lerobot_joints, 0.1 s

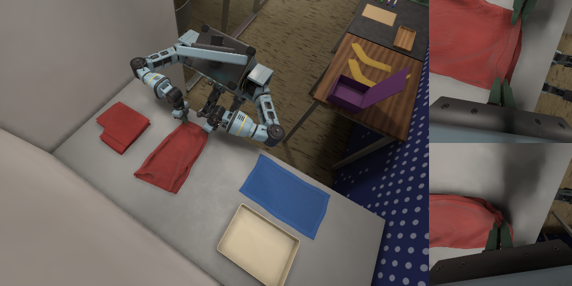R joints 127 28 -86 115 -88 75 -13, 450 -12 853, 5 32 -94, -98 -15 -10, 4. L joints 125 49 -82 129 89 -78 -2, 437 126 860, 15 -29 -94, -98 -13 -12, 4. Torso joints 281. Base. Camera 903 465 1907, -37 -21 -90, -56 82 4
{"right_j1.pos": 126.8, "right_j2.pos": 28.3, "right_j3.pos": -86.1, "right_j4.pos": 114.7, "right_j5.pos": -88.0, "right_j6.pos": 74.6, "right_j7.pos": -13.2, "right_grip.pos": 4, "left_j1.pos": 124.6, "left_j2.pos": 48.8, "left_j3.pos": -81.5, "left_j4.pos": 129.2, "left_j5.pos": 88.9, "left_j6.pos": -78.3, "left_j7.pos": -2.4, "left_grip.pos": 3, "t1.pos": 280.5, "forward.pos": 0.0, "left.pos": 0.0, "turn_left.pos": 0.0}

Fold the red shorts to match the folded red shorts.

{"right_j1.pos": 127.9, "right_j2.pos": 28.4, "right_j3.pos": -85.4, "right_j4.pos": 114.8, "right_j5.pos": -88.2, "right_j6.pos": 75.0, "right_j7.pos": -13.1, "right_grip.pos": 4, "left_j1.pos": 125.7, "left_j2.pos": 48.5, "left_j3.pos": -80.7, "left_j4.pos": 128.8, "left_j5.pos": 89.4, "left_j6.pos": -79.2, "left_j7.pos": -2.5, "left_grip.pos": 0, "t1.pos": 280.6, "forward.pos": 0.0, "left.pos": 0.1, "turn_left.pos": 0.0}
